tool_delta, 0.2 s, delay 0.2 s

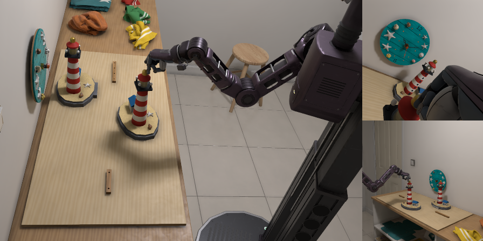R 12 747 1131, -32 94 5, -89 -32 33, 0, tips 18 37 68, 15 39 104, 5 37 63, -9 34 56, -19 32 50. Base. Camera 1032, 11 64 76, 99 -17 0

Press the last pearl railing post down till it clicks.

R501500500500500500510t497484532i497533504m500500500r500500500l500500500 B500500500
